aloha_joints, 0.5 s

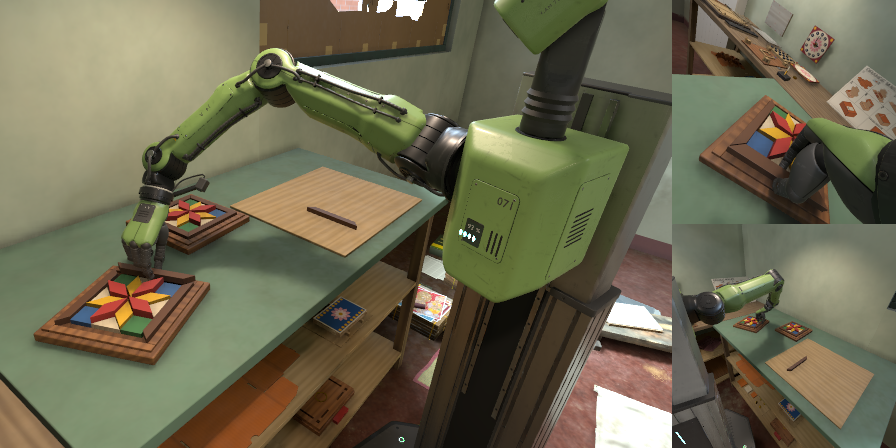R joints -49 114 76 40 82, 472 -488 46, 1 1 -100, 75 66 1, 5, tips 15 32 124, 16 59 126, 7 45 63, -10 43 56. Torso joints 620. Base. Camera 667 291 572, -58 -67 -47, -78 61 9
[-0.847, 1.993, 1.321, 0.706, 1.432, 0.06, 0.015, 0.032, 0.124, 0.016, 0.059, 0.126, 0.007, 0.045, 0.063, -0.010, 0.043, 0.056, 0.620, 0.000, 0.000, 0.000]

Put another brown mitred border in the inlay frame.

[-0.867, 2.044, 1.338, 0.668, 1.464, 0.00, 0.016, 0.040, 0.122, 0.017, 0.051, 0.122, 0.007, 0.045, 0.063, -0.010, 0.042, 0.056, 0.620, 0.000, 0.000, 0.000]
